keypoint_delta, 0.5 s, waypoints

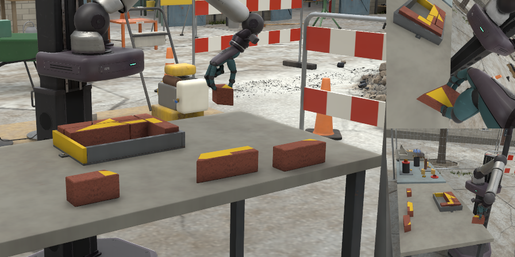R 100 421 2195, 1 100 0, -97 1 -23, 42, tips 15 18 124, 24 75 125, 7 76 125, -10 41 57, -22 41 51. Base. Camera 1340, 0 25 97, 100 0 0

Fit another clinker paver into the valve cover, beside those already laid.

R407468396484497523531501493t503534489i497482496m499483495r500502499l500501499 B500500500
